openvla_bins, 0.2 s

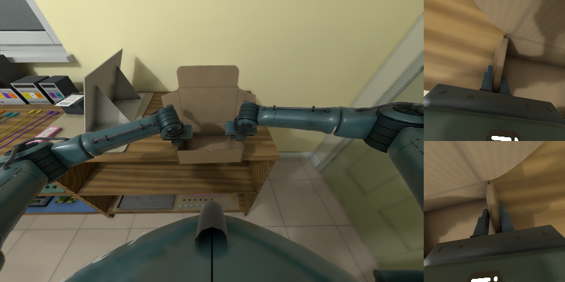R 103 -21 621, -3 26 97, 100 -2 4, 23. L -130 -6 615, -2 25 97, 100 -2 2, 9. Base. Head 0 45. Camera 1262, 0 -71 -71

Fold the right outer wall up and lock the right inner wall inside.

130 128 129 128 128 129 0 128 128 128 128 128 128 0 128 128 128 128 128
